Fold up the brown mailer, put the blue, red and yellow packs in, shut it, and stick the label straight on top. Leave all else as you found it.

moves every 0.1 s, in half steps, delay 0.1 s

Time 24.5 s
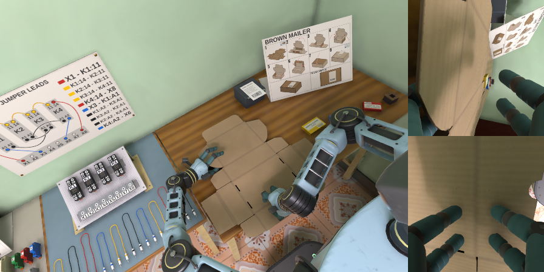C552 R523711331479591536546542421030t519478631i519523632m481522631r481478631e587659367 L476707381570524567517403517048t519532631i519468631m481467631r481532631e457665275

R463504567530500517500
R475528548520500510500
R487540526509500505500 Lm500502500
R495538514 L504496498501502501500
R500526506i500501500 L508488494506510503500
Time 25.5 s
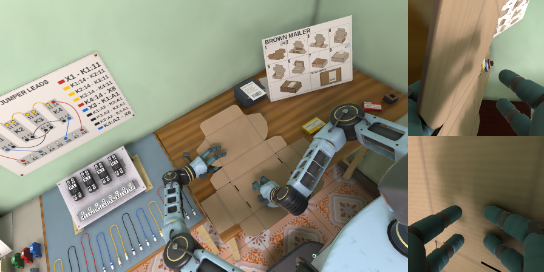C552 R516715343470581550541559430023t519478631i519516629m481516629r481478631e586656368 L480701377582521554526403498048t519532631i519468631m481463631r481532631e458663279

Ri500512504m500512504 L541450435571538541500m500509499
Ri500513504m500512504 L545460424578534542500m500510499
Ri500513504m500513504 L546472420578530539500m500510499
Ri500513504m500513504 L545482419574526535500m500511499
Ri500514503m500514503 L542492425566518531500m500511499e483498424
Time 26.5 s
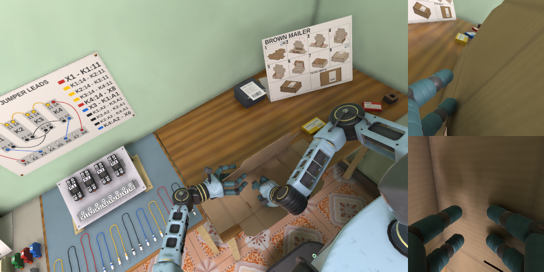C552 R516715343470581551541559430026t519478631i519519630m481519630r481478631e586655368 L497693349586521547551470420048t519532631i519468631m481470631r481532631e449660251

Ri500517503 L523516469517490511500m500506499e526546439
Rm500517503 L515512481510492507500m500505499e524536459
Ri500517503m500517503 L503500500499500499500e514524494
Ri500518503m500517503 L490490520487508491500m500505499
Rm500518503 L475480542472512483500m500505499
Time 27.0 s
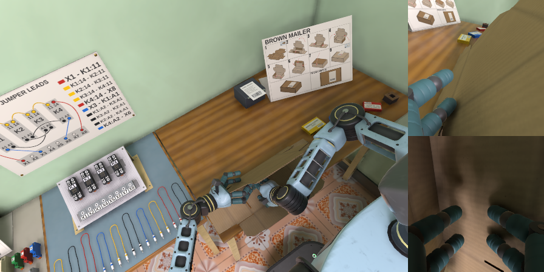C552 R516715343470581551541559430026t519478631i519520631m481520631r481478631e586655368 L500695344582521553557481420048t519532631i519468631m481469631r481532631e453668240

Ri500519503 L464476560459512476500
Rm500519503 L458478573445504471500m500503499
Ri500519503 L454486580435496467500
Ri500520503 L451498586425486464500m500501500
Rm500519503 L453510587416478461500m500499500
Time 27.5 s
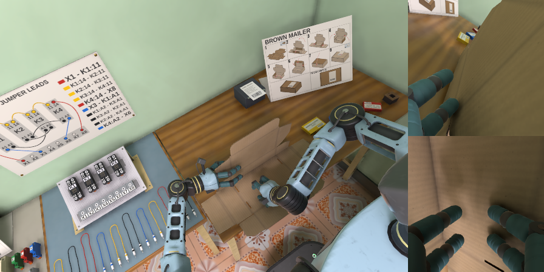C552 R516715343470581551541559430027t519478631i519520631m481520631r481478631e586655368 L491692358589520542546444431048t519532631i519468631m481472630r481532631e454669258

Rm500520503 L455522584415472460500m500498500
R503512500 L455530573421468462500
R506496497i500521502m500520502 L441528538442472471500m500497501
R507480495497500497500m500520502 L425520499462480482500
R506466497484500491500m500519502 L409510466
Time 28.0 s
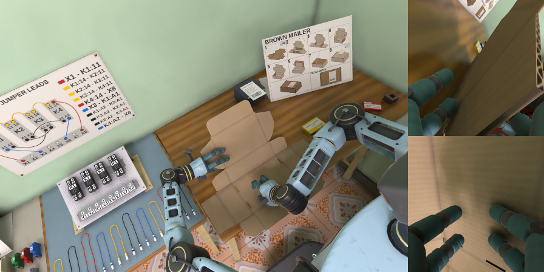C552 R516714344470581551541559430030t519478631i519524632m481524632r481478631e586655368 L480696372586520547533408479048t519532631i519468631m481469631r481532631e459667276

R507462504470500483500i500514501 L407502450
R526470534458500475500i500499500m500498500 L416498450
R547484562452500472500i500487499m500487498 L430498458
R545494558464500480500i500484498m500484498 L459498473
Ri500487498m500488498
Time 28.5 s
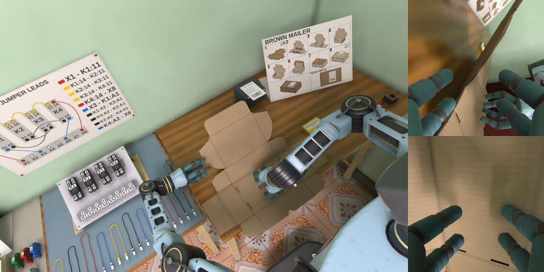C552 R521709349484594529548533419039t519478631i519532633m481532633r481478631e594652372 L461697363585520549531406485048t519532631i519468631m481468631r481532631e457665275

R509498508494500497500
hold
R501500499
hold
hold
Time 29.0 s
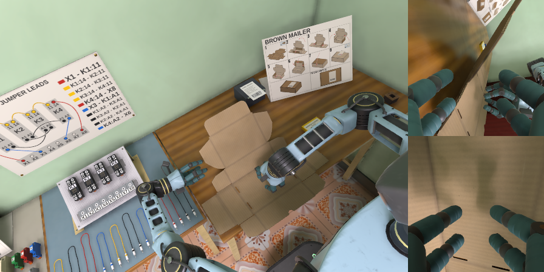C552 R523709351486596524548528417029t519478631i519523631m481523631r481478631e599651373 L460697362585521548531406485048t519532631i519468631m481468631r481532631e457664276

L504500498
R503502500
hold
hold
hold
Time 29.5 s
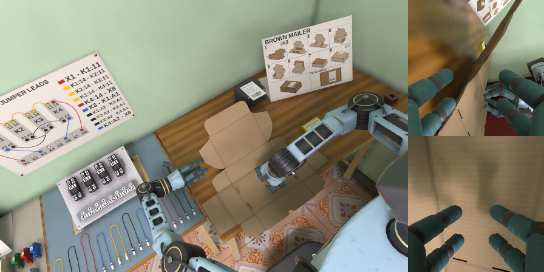C552 R523709352486596524548528417029t519478631i519523631m481523631r481478631e599651373 L460698362585521548531406485048t519532631i519468631m481468631r481532631e457664276

R528500514497500497500t500494500i500506500m500505500r500494500
R555502532493500496500t500482500i500517500m500517500r500482500
R589504554487500493500t500479500i500521500m500521500r500479500
R609506568484500491500 L504498498501498501500
R621506575483500489500 L495506506513494512500
R624506578483502489500 L484516515527488524500
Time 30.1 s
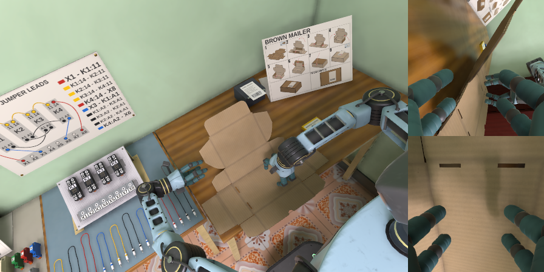C552 R535710359489598518549521415066t519458631i519540631m481540632r481460632e613650376 L460698362585521549531406485048t519532631i519468631m481468631r481532631e457664276

R624504578483502489500 L471530525544482541500
R622506577484500488500 L463538534555476550500
R616506571484500488500 L456542539562474557500
R602510564485500489500e571480476 L459544541563472558500
R573524545e543490483 L484542550559480551500
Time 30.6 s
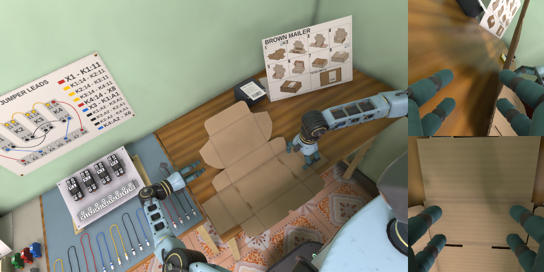C552 R561711376496600505550506414072t519456631i519544631m481544631r481457631e639647372 L454704368571525566558427464048t519532631i519468631m481468631r481532631e457667272

R544540526494500495500e518498492 L518534560549488542500
R519544512e503512497 L562522568532502527500
R509538502e494512500 L595510571516512512500
R503528500 L616502571504520504500
R503526497 L623498567501524501500
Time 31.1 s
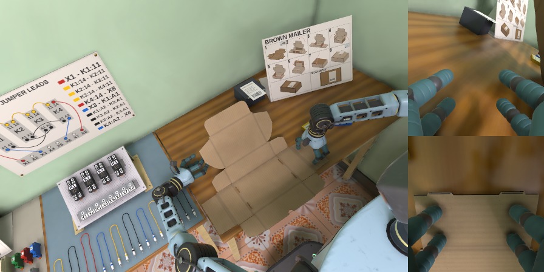C552 R571718382500600500550500413072t519456631i519544631m481544631r481457631e645646369 L459710382561519577576460449048t519532631i519468631m481468631r481532631e464673279

L621498551500526503500
L615496532502528504500
Rt500501500r500499500 L596490504506528508500
L584478485509526511500
L593454482509524511500
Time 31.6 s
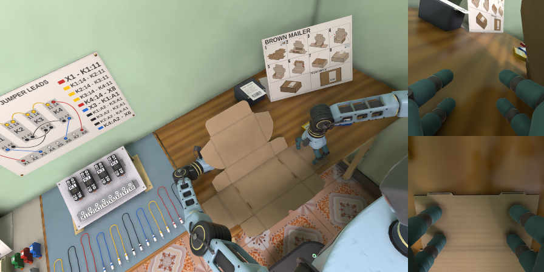C552 R571718382500600500550500413072t519456631i519544631m481544631r481457631e645646370 L484710391575519564566463435048t519532631i519468631m481468631r481532631e473671291

L610434484506524508500e477516460
Ri500500501m500500501 L615430481504518504500
Rr500498501 L605444469503510503500
Rt500500501 L587468452503502503500
L573488445505500507500
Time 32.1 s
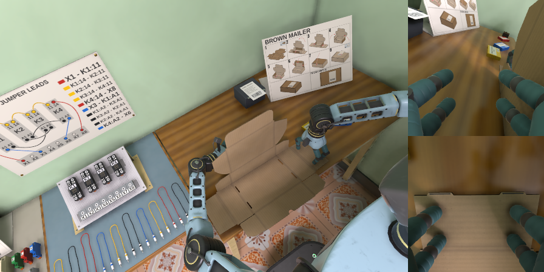C552 R571718382500600500550500413072t519456631i519544631m481544631r481457631e645646370 L506698386582521554558470424048t519532631i519468631m481468631r481532631e468675281

L558512442505500510500
Rm500500501 L546526447505502515500
L539536452502504518500
L534538458501506523500
Ri500501501r500497500 L530536462498506526500
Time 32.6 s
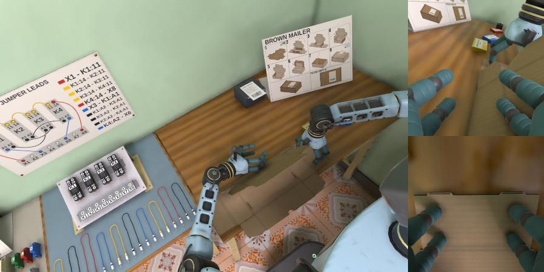C552 R571718382500600500550500413072t519456631i519544631m481544631r481457631e645646370 L518700374580527554560477423048t519532631i519468631m481468631r481532631e463678269

Rr500497500 L526532469498506526500r500501500
Rr500497501 L517530478499504521500
Rm500500501 L511532485498504517500r500505501
Ri500501501 L505536491499504513500r500509502
Rt500501500 L504536493r500511502
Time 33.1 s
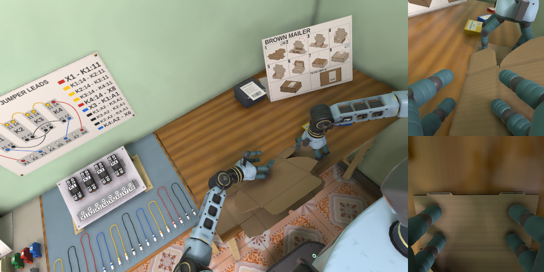C552 R571718382500600500550500414072t519455631i519543631m481543631r481456631e644646370 L522704368576539552561486422048t519532631i519468631m481468631r481525629e460675267

Rm500501501 Lr500513502
Rt500502500i500502501m500502501 L501534496r500514503
Lr500516503
Ri500503501 L500528497r500517503
Rt500502500r500498500 L499518499501500501500r500518502
